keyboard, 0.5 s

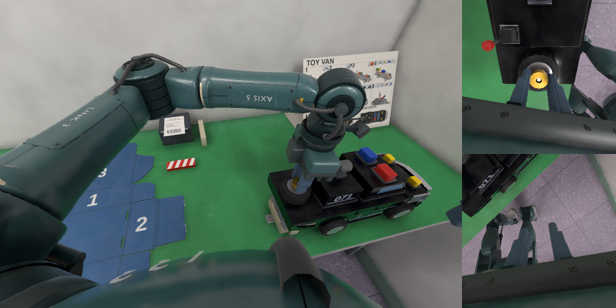R 328 237 110, 0 100 1, 97 0 -24, 31. L 154 343 249, 0 100 -1, 0 -1 -100, 26. Base. Head 16 46. Camera 513, 0 72 70, 100 0 0

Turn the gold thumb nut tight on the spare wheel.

L> f1 z15
